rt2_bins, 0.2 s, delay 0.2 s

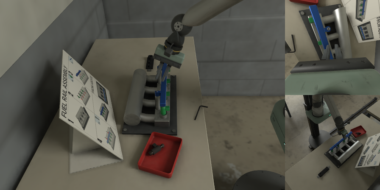R 592 -97 161, 36 11 -92, 92 -18 34, 15. Camera 542 707 729, 12 -77 -63, -99 -10 -8

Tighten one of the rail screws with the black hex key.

0 117 135 128 145 130 79 220
